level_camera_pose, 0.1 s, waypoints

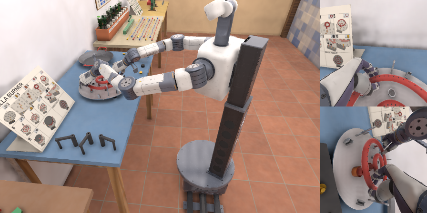R -305 744 1280, -21 86 47, -91 0 -41, 17, tips 14 30 124, 24 62 126, 6 62 125, -10 43 56, -22 42 51. L -506 746 1190, -21 86 47, 91 0 41, 16, tips 15 -30 125, 24 -61 126, 5 -61 125, -10 -43 56, -22 -42 51. Base. Camera 819, 0 63 78, 100 1 0
R424686570479586547409500459017t500500500i500500500m500500500r500500500l500500500 L374686548479586547591500541016t500500500i500500500m500500500r500500500l500500500 B500500500

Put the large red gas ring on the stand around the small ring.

R424686570479586547409500459036t501491500i499511499m500510500r500498503l500498503 L373687548479586547591500541036t500510500i500489500m501489500r500502504l500502504
